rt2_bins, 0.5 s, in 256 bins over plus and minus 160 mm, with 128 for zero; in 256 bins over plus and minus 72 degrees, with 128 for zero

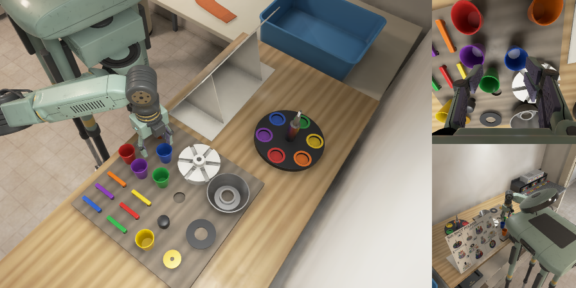R 492 -77 1014, 1 0 -100, 0 100 0, 66. Base. Camera 958 -302 1826, -37 37 -85, 67 74 4

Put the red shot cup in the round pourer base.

0 80 85 113 128 128 128 115 128 128 128
